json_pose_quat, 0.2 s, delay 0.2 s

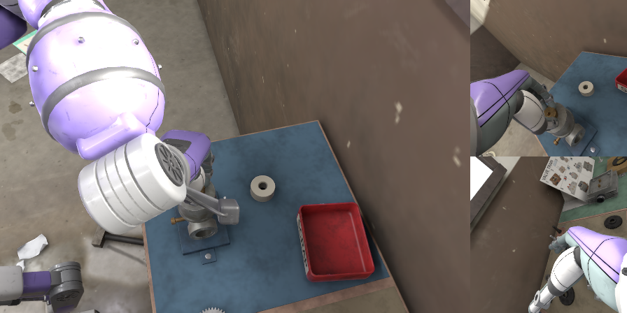R 467 -353 270, 88 37 -29, 26 -90 -36, 96, tips 15 -12 123, 21 106 124, 4 106 125, -13 107 122. L 493 -16 130, 1 0 -100, -42 -91 0, 17, tips 16 -30 124, 25 -61 125, 7 -65 125, -10 -43 56. Camera 471 -281 611, 16 52 -84, 96 -28 1
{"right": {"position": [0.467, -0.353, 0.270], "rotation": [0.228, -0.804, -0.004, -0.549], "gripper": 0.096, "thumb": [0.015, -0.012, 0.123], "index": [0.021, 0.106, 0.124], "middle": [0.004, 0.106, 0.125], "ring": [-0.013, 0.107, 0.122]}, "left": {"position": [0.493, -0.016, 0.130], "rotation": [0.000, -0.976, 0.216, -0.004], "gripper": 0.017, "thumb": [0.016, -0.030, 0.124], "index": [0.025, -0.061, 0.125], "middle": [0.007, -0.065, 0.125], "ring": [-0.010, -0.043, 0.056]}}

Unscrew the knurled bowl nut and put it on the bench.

{"right": {"position": [0.468, -0.353, 0.270]}, "left": {"position": [0.492, -0.015, 0.130], "rotation": [0.000, -0.978, 0.210, 0.000], "gripper": 0.016, "thumb": [0.016, -0.029, 0.124], "index": [0.024, -0.061, 0.125], "ring": [-0.010, -0.042, 0.056]}}
